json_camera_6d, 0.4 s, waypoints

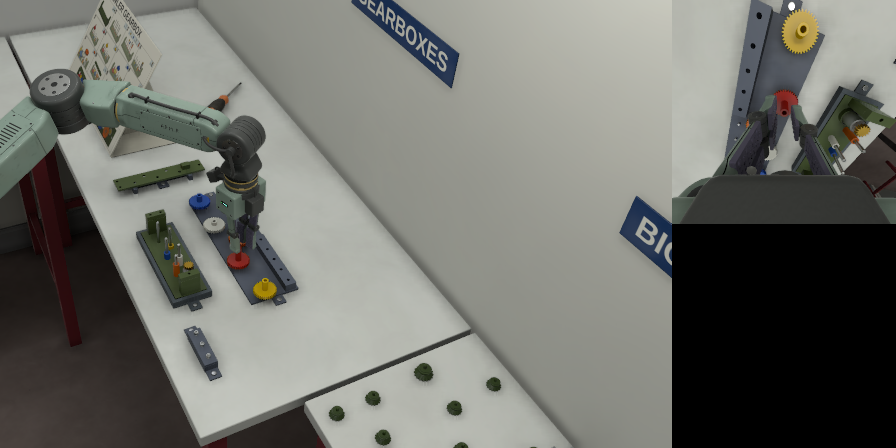R -190 34 1519, -9 75 66, -65 46 -60, 18. Base. Camera 1921, 9 -75 -66
{"arm": {"position": [-0.190, 0.034, 1.519], "rotation": [0.751, 0.484, -0.449, -0.654, 0.457, -0.603], "gripper": 0.018}, "base": [0.000, 0.000, 0.000]}

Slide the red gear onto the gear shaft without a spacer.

{"arm": {"position": [-0.192, 0.049, 1.533], "rotation": [0.751, 0.484, -0.449, -0.654, 0.456, -0.603], "gripper": 0.018}, "base": [0.000, 0.000, 0.000]}
